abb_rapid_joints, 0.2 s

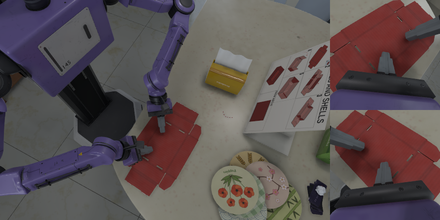R joints 39 56 119 119 41 58 -11, 484 -99 21, 39 51 -77, 80 -60 1, 0. L joints 65 42 90 117 24 59 25, 477 5 21, 45 -46 -77, -72 -69 -1, 0. Torso joints 668. Base. Camera 641 -220 814, -23 35 -91, 82 57 1
T_ROB_R: MoveAbsJ [39.2,55.8,118.9,119.1,41.3,57.7,-11.2], vmax, fine, tool0;
T_ROB_R: g_MoveTo 0.0;
T_ROB_L: MoveAbsJ [64.5,41.5,89.6,116.9,23.6,59.4,24.9], vmax, fine, tool0;
T_ROB_L: g_MoveTo 0.0;
Set_torso [667.5];
Set_base [0.0,0.0,0.0];

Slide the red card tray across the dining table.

T_ROB_R: MoveAbsJ [42.0,54.8,119.8,118.5,44.9,62.0,-16.3], vmax, fine, tool0;
T_ROB_R: g_MoveTo 0.2;
T_ROB_L: MoveAbsJ [67.7,41.3,89.7,117.8,29.4,60.8,20.3], vmax, fine, tool0;
T_ROB_L: g_MoveTo 17.0;
Set_base [-0.2,0.0,0.0];
